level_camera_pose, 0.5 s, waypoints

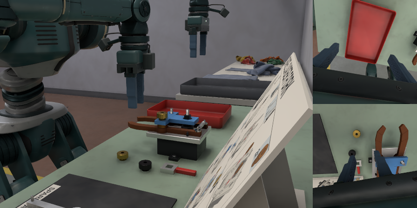R -51 152 658, 0 100 0, 25 0 97, 41. L 145 63 997, 0 100 0, -40 0 -92, 110. Base. Camera 294, 0 24 97, 100 2 0
R487538415500600500525500597041 L536516499500600500460500408110 B500500500

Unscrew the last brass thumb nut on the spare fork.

R503542420500600500597500526041
